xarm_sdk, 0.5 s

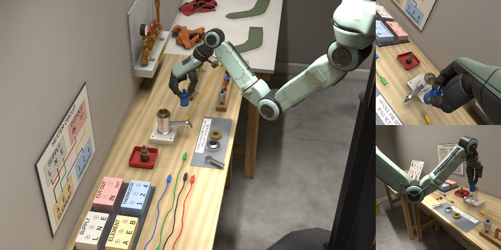R 563 -374 203, 0 0 -100, 100 -6 0, 15, tips 20 37 148, 31 69 149, 8 73 150, -13 52 68. Base. Camera 866 1448 1471, -14 -78 -61, -98 18 -1
arm.set_servo_cartesian([562.9, -374.1, 202.6, -179.7, 0.0, 86.4])
arm.set_gripper_position(110)
arm.move_thumb(19.8, 37.0, 148.5)
arm.move_index(30.6, 69.1, 149.3)
arm.move_middle(7.7, 72.8, 149.9)
arm.move_ring(-13.3, 52.0, 67.5)
base.move(0.0, 0.0, 0.0)

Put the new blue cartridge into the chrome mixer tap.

arm.set_servo_cartesian([649.8, -362.2, 198.9, -180.4, 0.0, 96.1])
arm.set_gripper_position(3)
arm.move_thumb(20.8, 48.7, 145.5)
arm.move_index(29.7, 64.5, 147.7)
arm.move_middle(7.4, 66.0, 147.1)
arm.move_ring(-13.3, 52.1, 67.6)
base.move(-0.1, 0.0, 0.0)
